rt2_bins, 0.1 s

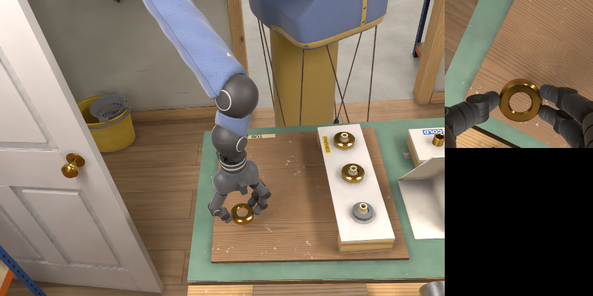R 698 -691 978, 0 0 -100, 0 100 0, 51, tips 0 -37 176, 15 36 178, -15 38 178. Base. Camera 1328 -890 1880, -68 19 -71, 39 91 -13

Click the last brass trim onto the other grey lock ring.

0 135 142 137 128 128 128 194 128 128 128 128 128 128 128 128 128 128 128 128
